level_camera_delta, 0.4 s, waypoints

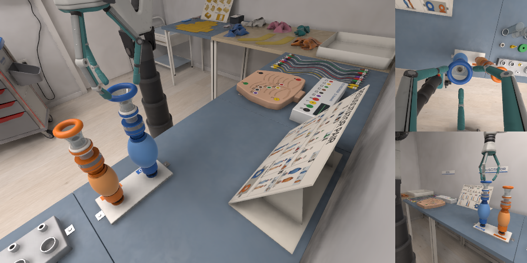R -196 191 383, 0 100 0, -92 0 -40, 72, tips 0 -44 199, 36 20 199, -36 21 199. Base. Camera 540, -4 67 74, 100 6 0

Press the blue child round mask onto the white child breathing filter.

R427491528500499500507t500498500i504502500m497502500 B500500500
